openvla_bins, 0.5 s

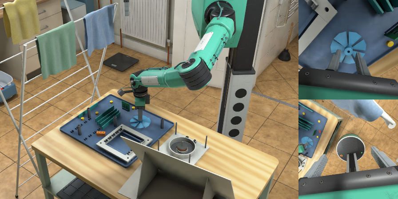R -114 -460 1900, 0 82 58, -6 -58 81, 110. L -43 76 1813, -1 81 58, 0 -58 81, 36. Base. Camera 2018, 1 -82 -58

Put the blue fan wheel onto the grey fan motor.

128 128 128 128 128 128 255 127 139 138 127 128 128 84 128 128 128
